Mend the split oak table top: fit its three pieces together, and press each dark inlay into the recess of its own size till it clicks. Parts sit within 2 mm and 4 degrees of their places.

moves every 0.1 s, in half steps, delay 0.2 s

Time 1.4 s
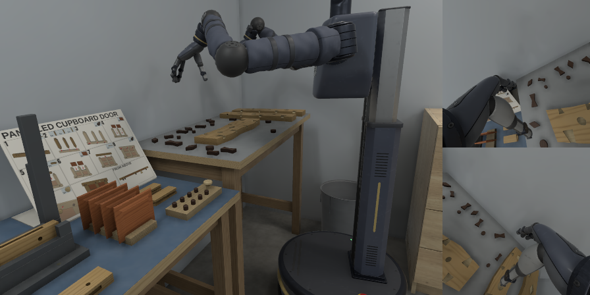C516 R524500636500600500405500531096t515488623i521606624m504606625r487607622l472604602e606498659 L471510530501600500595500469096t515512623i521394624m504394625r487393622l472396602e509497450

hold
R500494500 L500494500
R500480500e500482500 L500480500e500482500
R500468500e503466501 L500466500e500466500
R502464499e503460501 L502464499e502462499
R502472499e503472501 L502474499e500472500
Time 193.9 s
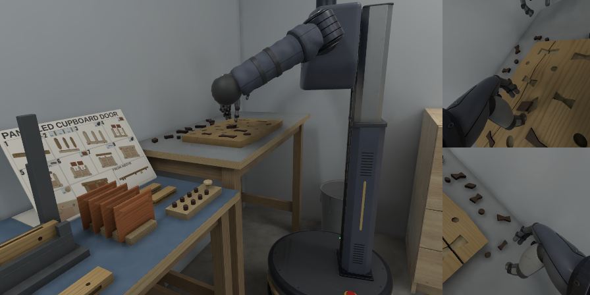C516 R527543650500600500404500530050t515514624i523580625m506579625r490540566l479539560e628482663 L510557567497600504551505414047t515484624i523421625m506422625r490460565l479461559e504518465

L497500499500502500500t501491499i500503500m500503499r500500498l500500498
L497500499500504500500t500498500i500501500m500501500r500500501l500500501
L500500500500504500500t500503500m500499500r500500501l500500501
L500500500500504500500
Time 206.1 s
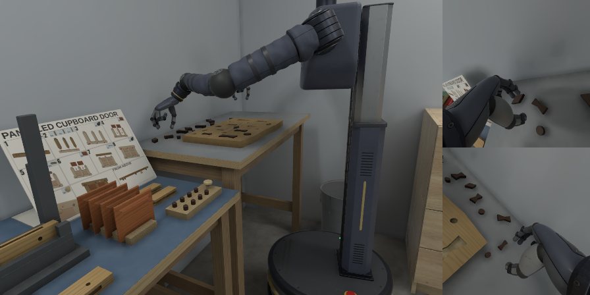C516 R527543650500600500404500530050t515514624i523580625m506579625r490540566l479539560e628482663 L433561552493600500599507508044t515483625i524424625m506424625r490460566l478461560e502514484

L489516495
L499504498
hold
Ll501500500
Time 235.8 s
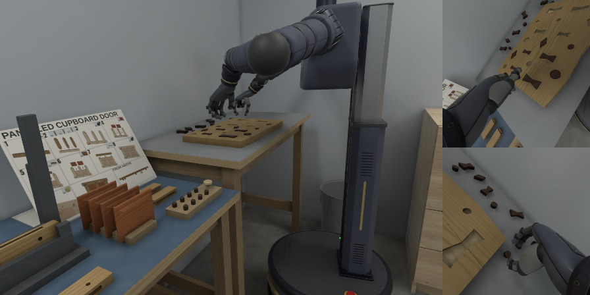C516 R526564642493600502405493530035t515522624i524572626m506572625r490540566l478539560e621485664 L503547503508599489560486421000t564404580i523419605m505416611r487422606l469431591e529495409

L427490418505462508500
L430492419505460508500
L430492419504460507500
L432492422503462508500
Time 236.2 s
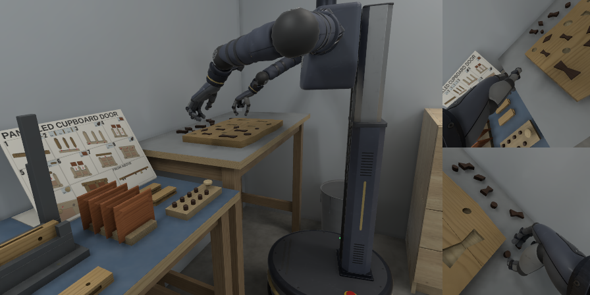C516 R526564642493600502405493530035t515522624i524572626m506572625r490540566l478539560e621485664 L487545485506600496581493442000t564404580i523419605m505416611r487422606l469431591e541487401

L446494440503472508500
L465496461501482504500
L483498482499490503500
L497500495
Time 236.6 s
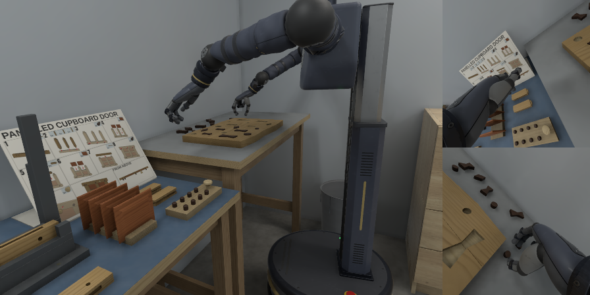C516 R526564642493600502405493530035t515522624i524572626m506572625r490540566l478539560e621485664 L473544469501600500594499466000t564404580i523419605m505416611r487422606l468431591e546483398

hold
hold
R500518500t500504500i500495500m500496500
R498534501t500505500i500494500
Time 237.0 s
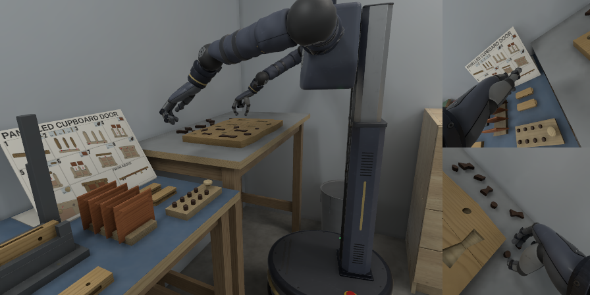C516 R526564642493600502405493530035t515522624i524572626m506572625r490540566l478539560e621485664 L471543466500600500595500470000t564404580i523419605m505416611r487422606l468431591e546483398

R498536501t500505500i500494500m500495500
R500528500t501504499i499497499m500498499
R500516500t502520494i498489497m500490497r500501498l501500498
Rt501505499i500497499m500498499r500500499l501500500
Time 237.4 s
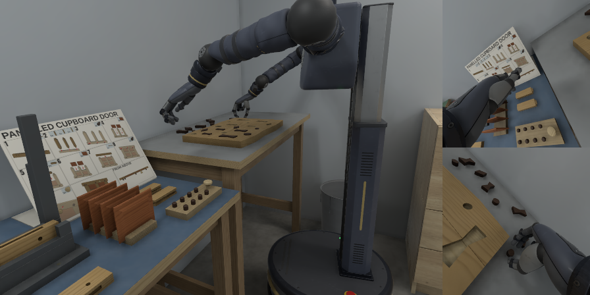C516 R526570643494600502405493530026t515526624i524567626m506568625r490540566l478539560e618487664 L471543466500600500595500470000t564404580i523419605m505416611r487422606l468431591e546483398

Rt501515495i499492498m500493498r500500498l500500498
Rt501510496r500500497l500500497
Rt501509498l501500497
Rt500504499i500496499m500497499r500500497l501501497
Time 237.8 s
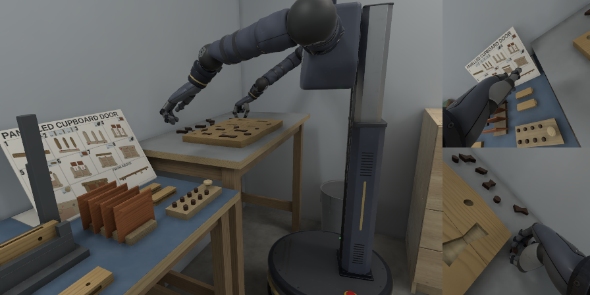C516 R526572643493600502405493530011t516536622i523561624m506564624r490540565l479539559e617487664 L471543466500600500595500470000t564404580i523419605m505416611r487422606l468431591e546483398

Rt500502500i500497500m500498500r500500497
Rt500505499m500497500l500500498
Rt500507498i499495499m500496499r500500497l500500498
Rm500495499l500500498
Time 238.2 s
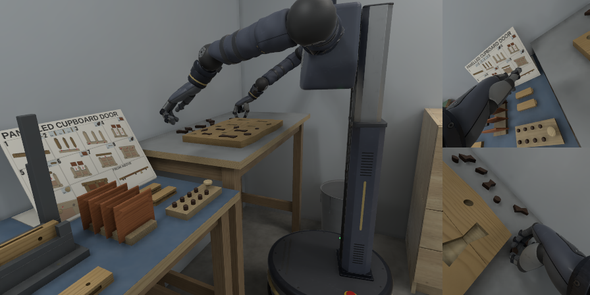C516 R526572643493600502405493530011t516535622i523560624m506563624r490540561l479540555e618487664 L471543466500600500595500470000t564404580i523419605m505416611r487422606l468431591e546483398

Rt501508498r500501498l500501498
Rr500501498
Ri500495499l500501499
Rt501509497m500495498r499501499l500501499
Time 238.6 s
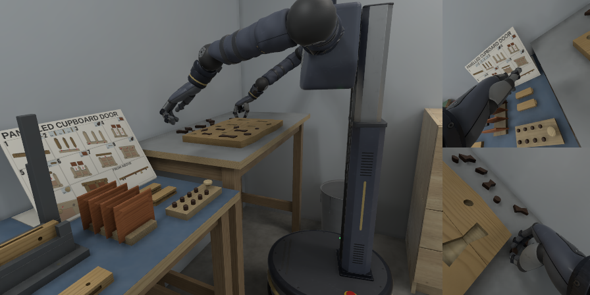C516 R526572643493600502405493530010t515535623i523559625m506562625r490540558l479540552e618487664 L471543466500600500595500470000t564404580i523419605m505416611r487422606l468431591e546483398

hold
hold
Ri499495498m499494498r500502499
hold
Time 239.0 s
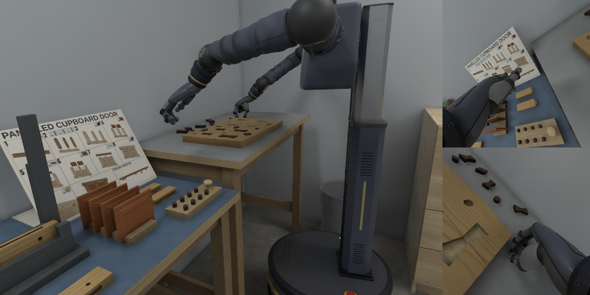C516 R526572643493600502405493530010t516535623i524558625m506562625r490542557l478542551e618487664 L471543466500600500595500470000t564404580i523419605m505416611r487422606l468431591e546483398

hold
R502482499
R499460496
R490448481
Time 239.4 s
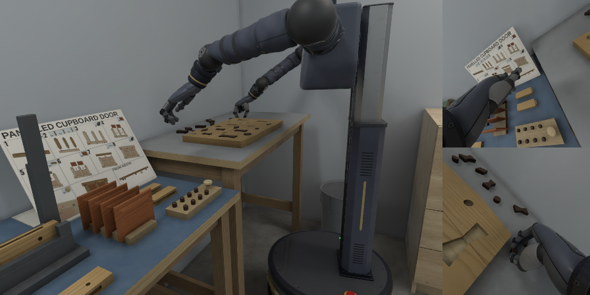C516 R526572643493600502405493530009t516536623i524558625m505562625r490543556l478542551e618487664 L471543466500600500595500470000t564404580i523419605m505416611r487422606l468431591e546483398

R479446461
R468464440
R459484426
R455496420 L498500501
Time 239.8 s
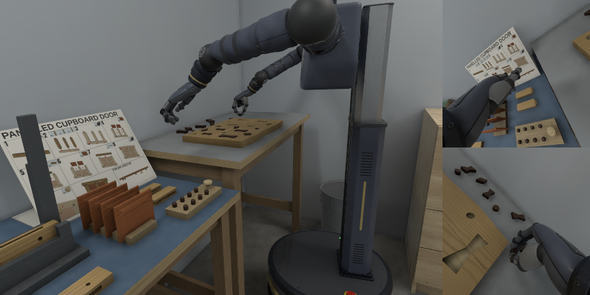C516 R524562638493600502405493530009t516536623i524557625m505562625r490543556l478542551e618486664 L471543466500600500595500470000t564404580i523419605m505416611r487422606l468431591e546483398

R456500419e409514493
R457500420
R460502424
R470508443
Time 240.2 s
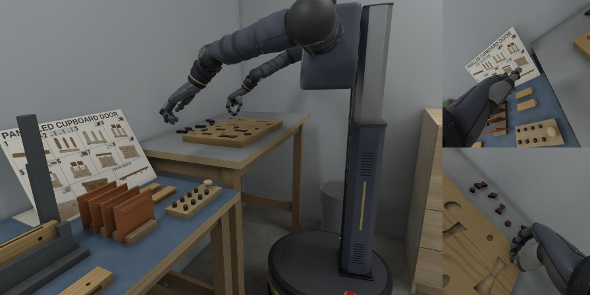C516 R515560621494600502405493530009t516536623i524557625m505562625r490543556l478542551e600489664 L470543466500600500595500470000t564404580i523419605m505416611r487422606l468431591e546483398

R484510468
R494506487
hold
hold
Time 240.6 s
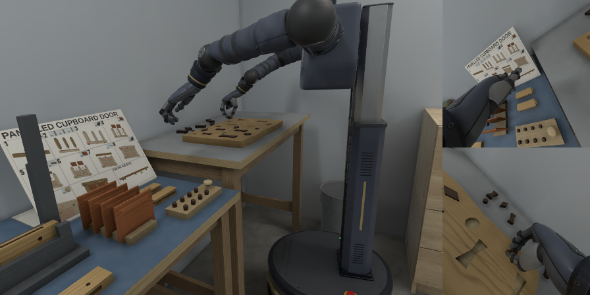C516 R508561609494600502405493530009t516536623i524557625m505562625r490543556l478542551e586493660 L470543466500600500595500470000t564404580i523419605m505416611r487422606l468431591e546483398

R500500500
R500502500
R498510501
R499518503
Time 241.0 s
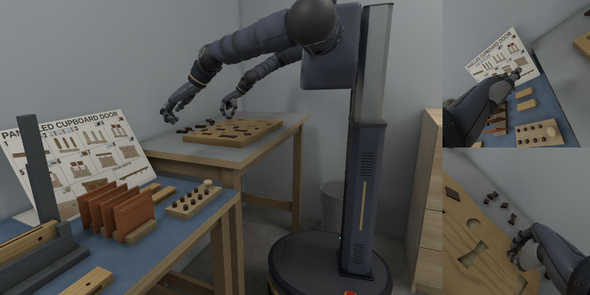C516 R508561608493600502405493530009t516536623i524557625m505562625r490543556l478542551e586493660 L471543466500600500595500470000t564404580i523419605m505416611r487422606l468431591e546483398

R501518502
R500512500
R499508498
R500506500
